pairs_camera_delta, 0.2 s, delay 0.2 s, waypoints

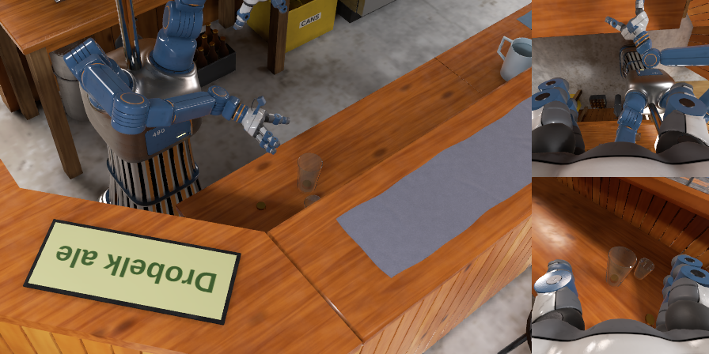R 38 -139 2053, 89 45 4, -28 62 -73, 115, tips 0 -72 116, 15 71 117, -15 70 117. L -17 -454 1835, -4 60 80, -79 47 -39, 115, tips 0 72 116, 15 -71 117, -15 -71 117. Camera 1755, 4 -60 -80

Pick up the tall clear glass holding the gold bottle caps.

R: position x=+12 y=+39 z=+47 rotation rx=+6.5 ry=+12.9 rz=+5.7 thumb thumb_x=+0 thumb_y=+0 thumb_z=+0 index index_x=+0 index_y=+0 index_z=+0 middle middle_x=+0 middle_y=+0 middle_z=+0 | L: position x=+0 y=+0 z=+0
